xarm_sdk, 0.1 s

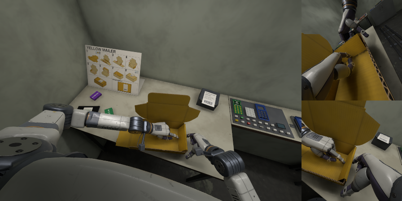R 363 -99 907, -8 40 -91, 99 16 -2, 66, tips 15 -12 123, 16 95 127, 6 44 75, -10 40 66, -21 39 60. L 388 14 860, 12 -32 -94, -34 87 -34, 0, tips 32 -78 95, 28 -110 122, 5 -40 64, -10 -38 58, -22 -38 54. Head 18 52. Camera 121 23 1533, 58 19 -79, 31 -95 0
right.set_servo_cartesian([363.2, -99.0, 907.3, -179.0, -23.9, 99.0])
right.set_gripper_position(585)
right.move_thumb(15.3, -11.7, 123.0)
right.move_index(15.6, 95.1, 126.6)
right.move_middle(6.1, 43.5, 74.6)
right.move_ring(-10.1, 40.0, 65.8)
right.move_little(-21.4, 39.4, 59.6)
left.set_servo_cartesian([387.9, 13.5, 860.0, -160.1, -0.1, -158.5])
left.set_gripper_position(0)
left.move_thumb(32.4, -78.1, 94.6)
left.move_index(28.3, -109.9, 121.6)
left.move_middle(5.4, -40.0, 63.9)
left.move_ring(-10.0, -38.0, 58.4)
left.move_little(-22.2, -38.0, 54.3)
head.move(18.1, 52.1)

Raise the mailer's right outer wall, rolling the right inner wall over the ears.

right.set_servo_cartesian([377.8, -100.0, 899.5, -179.3, -26.0, 103.6])
right.set_gripper_position(581)
right.move_thumb(15.5, -11.4, 123.6)
right.move_index(15.9, 92.4, 126.9)
right.move_middle(6.1, 43.5, 74.7)
right.move_ring(-9.8, 40.1, 65.4)
right.move_little(-21.1, 38.6, 58.9)
left.set_servo_cartesian([387.9, 13.6, 860.0, -160.2, -0.1, -158.4])
left.move_index(28.7, -111.1, 120.9)
left.move_ring(-10.0, -38.0, 58.3)
left.move_little(-22.0, -38.0, 54.3)
